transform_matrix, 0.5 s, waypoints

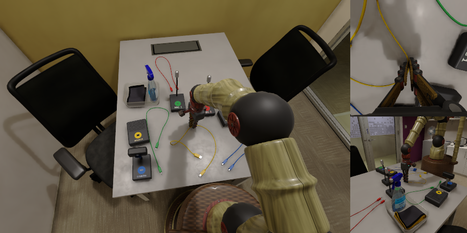R 509 115 20, 0 0 -100, 90 43 0, 4. Base. Head 3 58. Camera 45 197 855, 53 3 -85, 5 -100 0
matrix: -0.432 0.902 -0.001 0.509 0.902 0.432 -0.001 0.115 0.000 -0.001 -1.000 0.020; gripper: 0.004
base: 0.000 0.000 0.000
head: 0.054 1.013

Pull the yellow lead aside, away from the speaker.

matrix: -0.091 0.996 -0.004 0.488 0.996 0.091 -0.006 0.010 -0.005 -0.004 -1.000 0.073; gripper: 0.006
head: 0.051 1.013
